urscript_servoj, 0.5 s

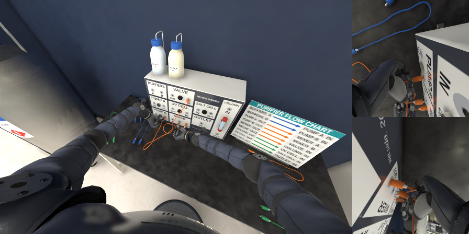R joints 50 3 -95 48 -17 6 -97, 606 150 99, 55 82 13, -3 18 -98, 0, tips 17 37 107, 19 52 108, 7 45 65, -10 43 57, -22 41 52. L joints 42 33 -48 51 84 -60 105, 633 236 92, 32 -87 -37, 9 -36 93, 0, tips 16 -37 107, 19 -52 108, 7 -45 63, -10 -43 56, -22 -42 51. Torso joints 877. Base. Head 14 49. Camera 126 19 766, 64 16 -75, 24 -97 0
servoj([0.8718, 0.0580, -1.6580, 0.8378, -0.2920, 0.1049, -1.6851]) # right
rq_move(255) # right
set_thumb([0.017, 0.037, 0.107]) # right
set_index([0.019, 0.052, 0.108]) # right
set_middle([0.007, 0.045, 0.065]) # right
set_ring([-0.010, 0.043, 0.057]) # right
set_little([-0.022, 0.041, 0.052]) # right
servoj([0.7368, 0.5745, -0.8351, 0.8938, 1.4600, -1.0531, 1.8362]) # left
rq_move(255) # left
set_thumb([0.016, -0.037, 0.107]) # left
set_index([0.019, -0.052, 0.108]) # left
set_middle([0.007, -0.045, 0.063]) # left
set_ring([-0.010, -0.043, 0.056]) # left
set_little([-0.022, -0.042, 0.051]) # left
set_torso([0.877])
set_base([0.000, 0.000, 0.0000])
set_head([0.2432, 0.8538])

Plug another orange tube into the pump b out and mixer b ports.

servoj([0.8707, 0.0551, -1.6553, 0.8280, -0.2928, 0.1119, -1.6859]) # right
set_thumb([0.018, 0.042, 0.104]) # right
set_index([0.020, 0.047, 0.105]) # right
set_middle([0.007, 0.045, 0.064]) # right
set_little([-0.021, 0.041, 0.051]) # right
servoj([0.7684, 0.5410, -0.8343, 0.8298, 1.4595, -1.0636, 1.8095]) # left
set_thumb([0.018, -0.042, 0.104]) # left
set_index([0.020, -0.047, 0.105]) # left
set_middle([0.007, -0.044, 0.064]) # left
set_ring([-0.010, -0.043, 0.057]) # left
set_little([-0.022, -0.041, 0.052]) # left
set_base([0.000, 0.000, 0.0015])
set_head([0.2413, 0.8534])
